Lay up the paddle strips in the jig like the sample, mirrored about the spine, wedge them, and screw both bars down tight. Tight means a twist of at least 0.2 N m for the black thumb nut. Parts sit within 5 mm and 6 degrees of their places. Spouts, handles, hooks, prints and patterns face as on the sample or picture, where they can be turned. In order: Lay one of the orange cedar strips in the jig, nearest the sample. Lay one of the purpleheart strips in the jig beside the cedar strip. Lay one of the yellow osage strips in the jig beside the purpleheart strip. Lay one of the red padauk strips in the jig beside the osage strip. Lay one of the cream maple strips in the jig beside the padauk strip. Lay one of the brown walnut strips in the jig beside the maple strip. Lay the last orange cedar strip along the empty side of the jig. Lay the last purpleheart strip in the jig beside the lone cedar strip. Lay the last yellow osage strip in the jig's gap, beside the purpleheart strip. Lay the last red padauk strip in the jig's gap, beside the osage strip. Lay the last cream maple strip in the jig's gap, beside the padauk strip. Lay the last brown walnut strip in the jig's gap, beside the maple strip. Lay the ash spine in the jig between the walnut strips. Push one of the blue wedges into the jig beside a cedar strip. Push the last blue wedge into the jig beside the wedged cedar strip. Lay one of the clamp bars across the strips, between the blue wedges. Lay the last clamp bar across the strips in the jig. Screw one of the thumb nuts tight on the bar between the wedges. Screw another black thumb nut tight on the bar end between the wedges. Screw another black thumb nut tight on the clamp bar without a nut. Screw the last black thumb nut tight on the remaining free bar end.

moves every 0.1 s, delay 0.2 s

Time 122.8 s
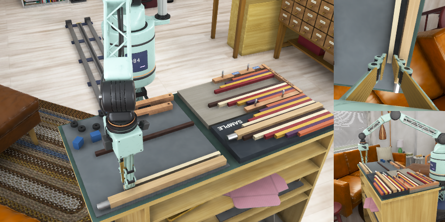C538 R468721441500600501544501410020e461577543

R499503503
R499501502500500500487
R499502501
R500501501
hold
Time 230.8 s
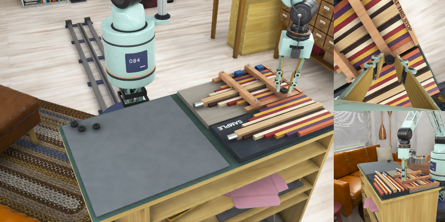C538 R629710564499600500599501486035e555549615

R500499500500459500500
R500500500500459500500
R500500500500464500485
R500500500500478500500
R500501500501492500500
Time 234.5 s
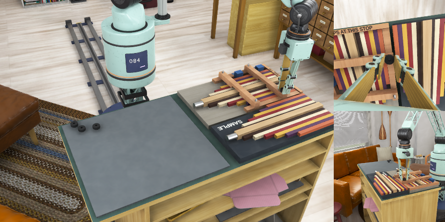C538 R629710564500600500516500401028e555549615

hold
R500500500500508500500
R500500500500515500500
R500500500500512500500
hold
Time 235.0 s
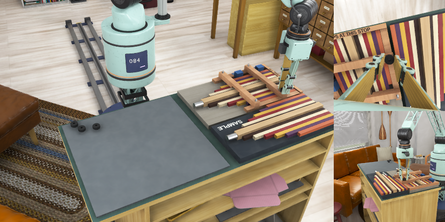C538 R629710564500600500508500400028e555549615

hold
R500500500500509500500
R500500500500516500500
R500500500500513500500
hold
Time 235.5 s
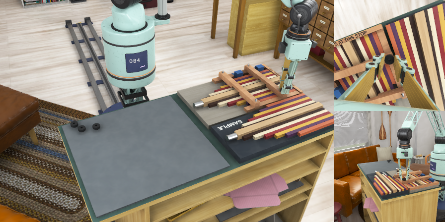C538 R629710564500600500494500400028e555549615

hold
R500500500500501500512
hold
hold
hold
hold
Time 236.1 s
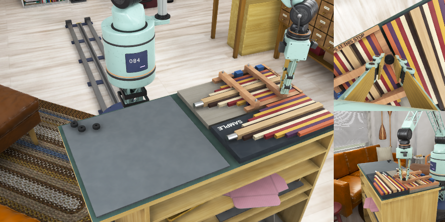C538 R629710564500600500487500401029e555549615

hold
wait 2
R498489500
R494479499
R478478495500499500500
R461488490500498500500
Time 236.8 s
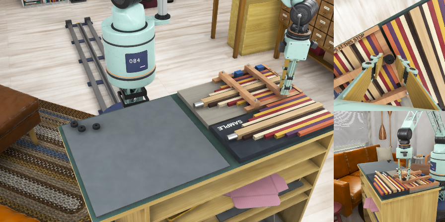C538 R628709564499600500486500401041e555548616

R448495487
R446498487500498500500
R445500488
R444500488501498501500
R444500487501498502500
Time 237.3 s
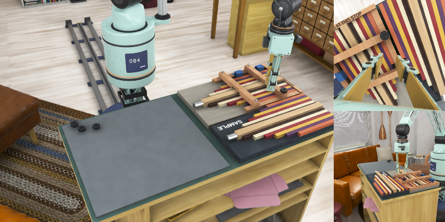C538 R608702559501600499489499401041e541537614

R444500486500498502500
R445500487500498502500
R444499487500498502500
R445501487500498502500
R444500487500498502500
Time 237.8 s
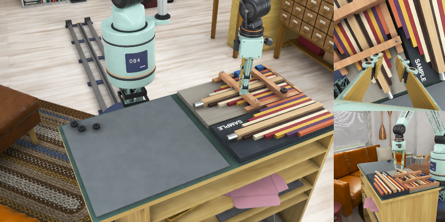C538 R578702553502600499492500400041e524528609

R444500487500498502500
R444500486500498502500
R444500486500498502500
R445500487500498502500
R445500487500498502500
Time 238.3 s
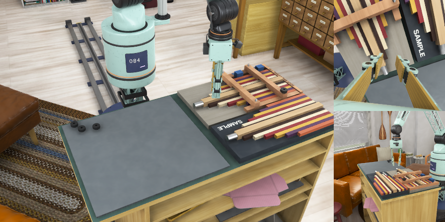C538 R548702546502600500496500400041e507522604

R445500487
R445501487500498502500
R444500486
R444500486500498502500
R444500486500498502500
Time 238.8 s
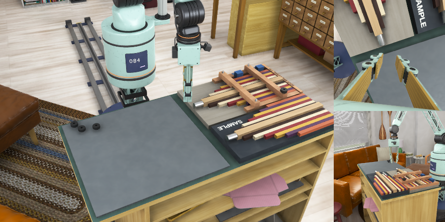C538 R518702540502600500500500400041e490519599

R444500486499498502500
R444500486499498502500
R444500487500498503500
R444501486500498503500
R444501486500498502500
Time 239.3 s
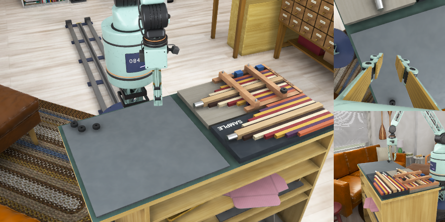C538 R488702533502600500504500400041e472518594

R444500486
R444500486499498502500
R444500486
R444503486500498502500
R445507486500498502500
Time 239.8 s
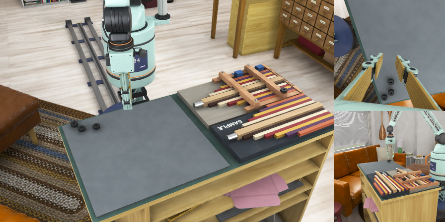C538 R458702527502600500508500400041e454519591

R450519487499498503500
R458528490499498503500
R474531493
R488527496
R498516498499499502500
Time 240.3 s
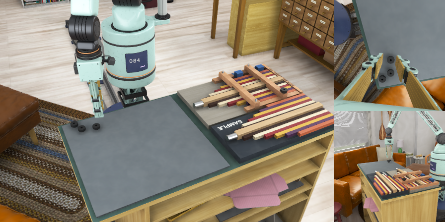C538 R431709521502600501512500401041e437525583

hold
hold
hold
R501509497
R502516496500501501500
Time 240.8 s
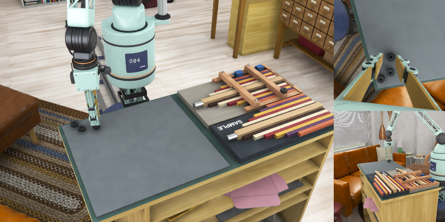C538 R428717520501600500513500401041e435530578

R502518496
R501512499500500501479
R500507500
R500503500
hold
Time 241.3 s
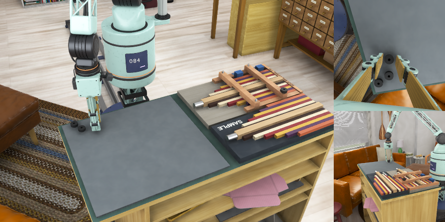C538 R429723518499600500512501401041e436534574

hold
hold
hold
R500489500
R502475502500498500500
R511462508500491499500
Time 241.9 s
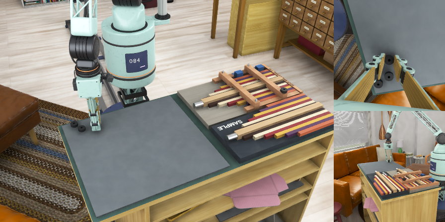C538 R429724518499600500512500401028e436535573

R521460513500485499500
R532466520501482500500
R540476526501482500500
R545487528501482500500
R547493530502482499500
